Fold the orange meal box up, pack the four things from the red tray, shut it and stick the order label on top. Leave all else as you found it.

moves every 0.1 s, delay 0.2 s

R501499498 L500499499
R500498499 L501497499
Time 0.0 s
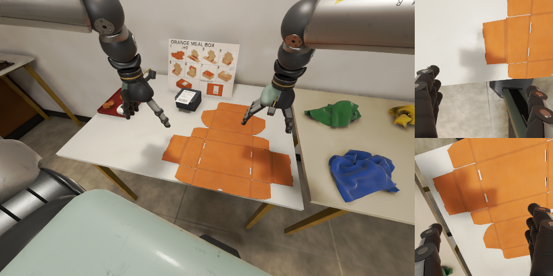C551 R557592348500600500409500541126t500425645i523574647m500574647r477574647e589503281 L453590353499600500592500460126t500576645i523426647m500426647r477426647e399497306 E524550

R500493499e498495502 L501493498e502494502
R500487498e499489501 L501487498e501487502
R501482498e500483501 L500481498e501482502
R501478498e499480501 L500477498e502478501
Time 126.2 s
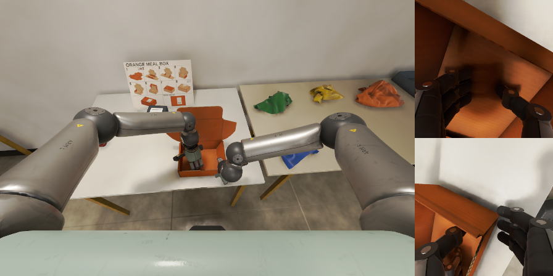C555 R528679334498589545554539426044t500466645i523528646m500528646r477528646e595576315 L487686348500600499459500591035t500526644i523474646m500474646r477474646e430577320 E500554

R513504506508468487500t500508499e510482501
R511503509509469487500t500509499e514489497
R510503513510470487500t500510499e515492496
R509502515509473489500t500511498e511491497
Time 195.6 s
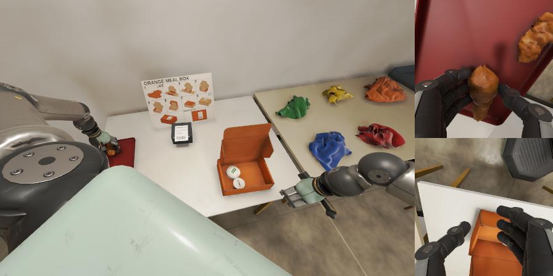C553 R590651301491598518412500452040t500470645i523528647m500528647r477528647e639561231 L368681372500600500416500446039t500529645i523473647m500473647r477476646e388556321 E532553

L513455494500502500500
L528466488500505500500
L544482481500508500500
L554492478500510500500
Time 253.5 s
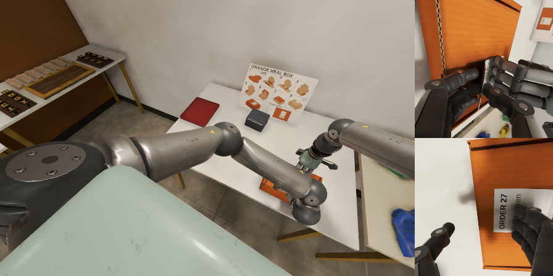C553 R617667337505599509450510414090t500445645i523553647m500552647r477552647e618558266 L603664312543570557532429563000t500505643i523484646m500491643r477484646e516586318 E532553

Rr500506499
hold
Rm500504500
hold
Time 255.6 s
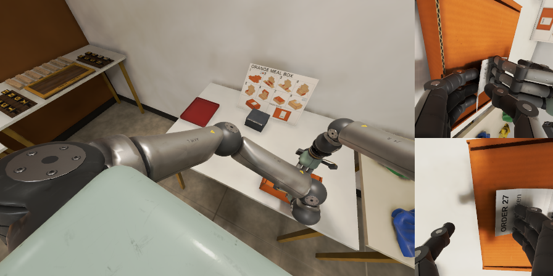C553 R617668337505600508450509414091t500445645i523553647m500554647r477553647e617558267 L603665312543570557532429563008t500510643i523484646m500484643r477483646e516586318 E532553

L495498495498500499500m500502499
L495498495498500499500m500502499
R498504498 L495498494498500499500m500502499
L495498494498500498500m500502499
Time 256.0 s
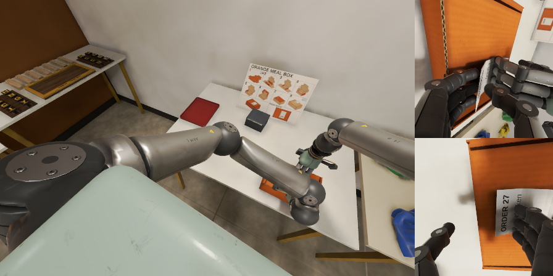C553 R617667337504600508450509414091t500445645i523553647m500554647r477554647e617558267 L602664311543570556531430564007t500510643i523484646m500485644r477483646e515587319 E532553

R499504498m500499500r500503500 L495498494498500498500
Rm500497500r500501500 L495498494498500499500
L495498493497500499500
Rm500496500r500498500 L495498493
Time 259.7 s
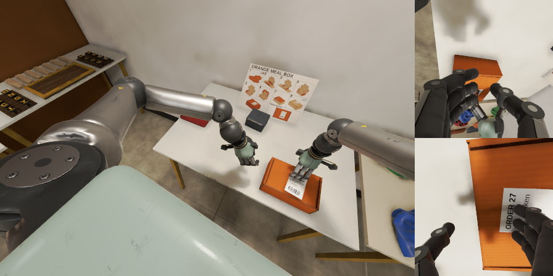C553 R617668336505600508450509414090t500445645i523553646m500552646r477552646e618558267 L555648339551586506524480595018t500519645i523483646m500483646r477483646e446571351 E532553

R492501486507500496500r500503501
R489501480509500495500i500501501m500499501
R488502477510500495500i500504500m500502500r500506500
R488504476510500495500i500506500m500503500r500509500
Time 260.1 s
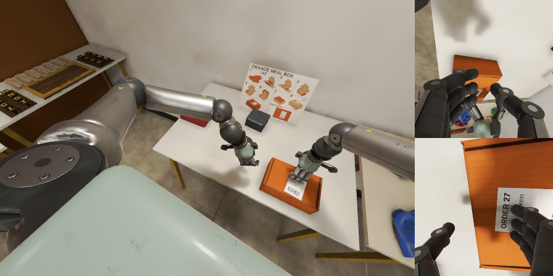C553 R614667332509599515450517415087t500445645i523548647m500549647r477548647e624557260 L554648339551586506524480595018t500519645i523483646m500483646r477483646e446571351 E532553

R488505476510500495500i500507499m500505500r500510499
R487506476511500494500i500509500m500506500r500511499
R488507476512500493500i500510499m500507500r500512499
R493508476511500493500i500512499m500509499r500513499
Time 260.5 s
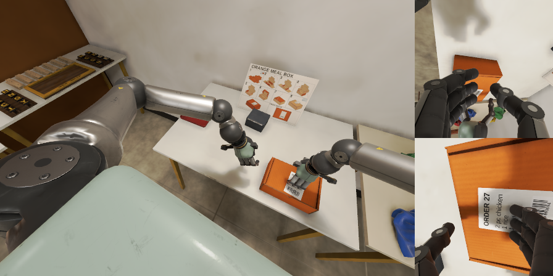C553 R610665325516594529452533419085t500445645i523547647m500547647r477548647e631557251 L554648339551586506524480595018t500519645i523483646m500483646r477483646e446571351 E532553

R500510476510500494500i500513499m500511499r500514499
R508510482509500494500i500515499m500512499r500516498
R515510488507499495500i500516499m500513499r500517498
R518509497505499495500i500516499m500513499r500517498
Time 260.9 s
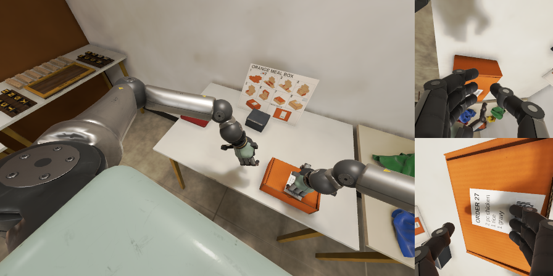C553 R609664320523588541454547425085t500445645i523546647m500547647r477547647e635558244 L555648339551586506524480595018t500519645i523483646m500483646r477483646e447571351 E532553

R518507506504499495500i500516499m500512500r500515499
R517505511504499495500i500514499m500510500
R517503513505500496500
R516502515505500496500i500504500m500501500r500503500
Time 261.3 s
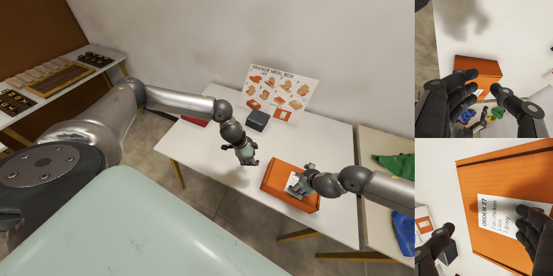C553 R613662322526585546456552427095t500445645i523558646m500558646r477560645e637558241 L555648340551586506524479595018t500519645i523483646m500483646r477483646e448571352 E532553

R514500516i500501500
R512498517i500499501m500494501
R510496517i500498501m500492501r500494502
R508494516i500493502r500492503
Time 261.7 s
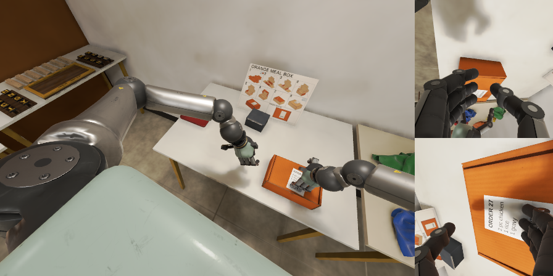C553 R619661328528584547457555428097t500446645i523564645m500560646r477566644e635557242 L555648339551586506524480595018t500519645i523483646m500483646r477483646e446571351 E532553

R507494513i500491501r500489502
R505496508i500491501m500498500r500491501
hold
Ri500497500
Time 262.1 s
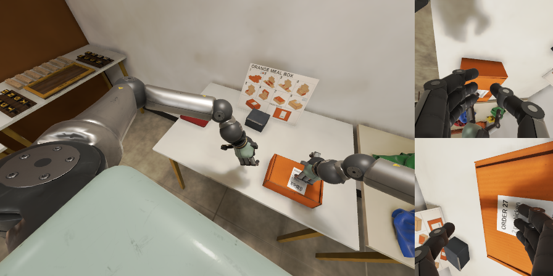C553 R622659334529582549458557429091t500445645i523556647m500554647r477556647e634557244 L554648339551586506524480595018t500519645i523483646m500483646r477483646e446571351 E532553

R499499499
R499498499 Lt500502500i500498500m500498500r500498500
R500491499 Lt500505500i500495500m500495500r500494500
R501482498 Lt500509500i500492500m500491500r500491500
R506476494500499501500 Lt500511500i500489500m500489500r500489500
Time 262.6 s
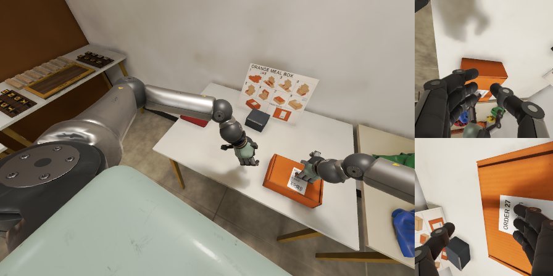C553 R622659334529582549458557429090t500445645i523553647m500553647r477554647e634557244 L554648339551586506524480595018t500519645i523483646m500483646r477483646e446571351 E532553

R513475488499498502500 Lt500512500i500488500m500488500r500488500
R525479478497498505500 Lt500512500i500488500m500488500r500488500
R536485470496497508500 Lt500511500i500490500m500490500r500490500
R542489465496497509500e514488456
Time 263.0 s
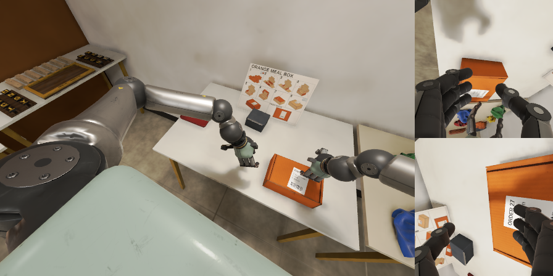C553 R625650332527583549458556429090t500445645i523553647m500553647r477554647e637552238 L554648339551586506524480595039t500529645i523472646m500472647r477472647e446571351 E532553

R543490465496497508500
R542491465496497508500
R538492468496497508500
R531492474497497507500
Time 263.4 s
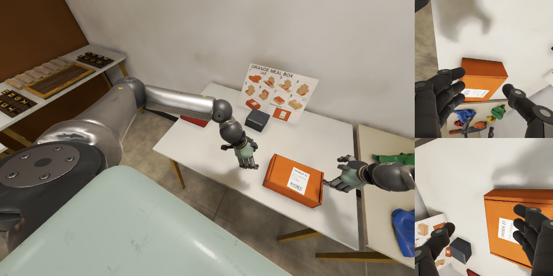C553 R641645318515588545455547424090t500445645i523553647m500553647r477554647e642547220 L554648339551586506524480595058t500538645i523463646m500463647r477463647e446571351 E532553

R520494482498498504500
R510497491498499502500
hold
R498499500
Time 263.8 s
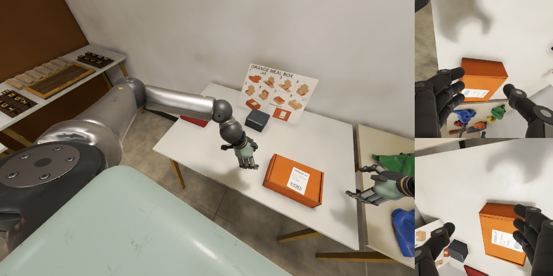C553 R655643306504591542454538420090t500445645i523553647m500553647r477554647e643545208 L554648339551586506524480595059t500539645i523463646m500463646r477463647e446571352 E532553

hold
hold
hold
hold
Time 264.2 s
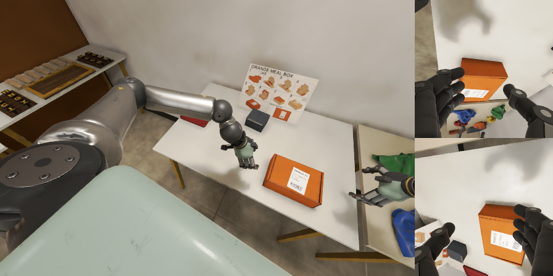C553 R655642306503591541454538420090t500445645i523553647m500553647r477554647e643545208 L554648339551586506524480595059t500539645i523463646m500463646r477463647e446571351 E532553

L498499499
hold
hold
hold
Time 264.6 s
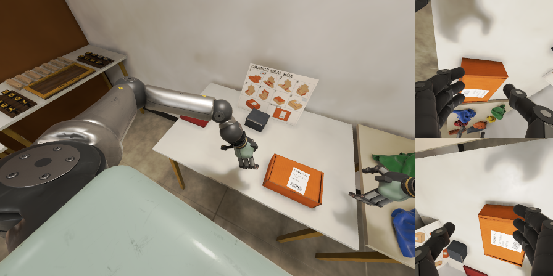C553 R655642306503591541454538420090t500445645i523553647m500553647r477554647e643545208 L554648339551586506524480595059t500539645i523463646m500463646r477463647e446571351 E532553

hold
hold
hold
hold
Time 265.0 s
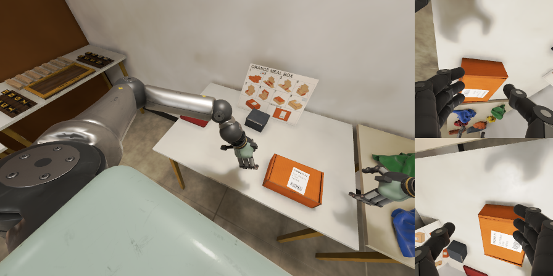C553 R655642306503591541454538420090t500445645i523553647m500553647r477554647e643545208 L554648339551586506524480595059t500539645i523463646m500463646r477463647e445571351 E532553

done
